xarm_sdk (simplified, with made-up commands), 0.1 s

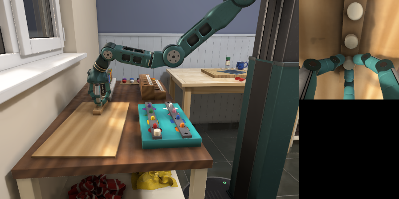R 650 -98 850, 0 0 -100, -87 50 0, 19, tips 0 -18 153, 15 9 153, -16 9 153. Base. Camera 517 827 1154, -10 -95 -31, -99 11 1
arm.set_servo_cartesian([650.2, -97.9, 850.3, 180.0, 0.0, -119.8])
arm.set_gripper_position(110)
arm.move_thumb(0.0, -17.9, 153.1)
arm.move_index(14.8, 8.6, 152.9)
arm.move_middle(-16.0, 9.3, 153.0)
base.move(0.0, 0.0, 0.0)

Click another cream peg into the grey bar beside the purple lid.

arm.set_servo_cartesian([650.3, -97.7, 850.0, 179.9, 0.0, -119.8])
arm.set_gripper_position(48)
arm.move_thumb(0.0, 12.1, 135.1)
arm.move_index(-17.2, -9.4, 127.9)
arm.move_middle(19.0, -10.8, 126.0)
base.move(0.1, 0.0, 0.0)
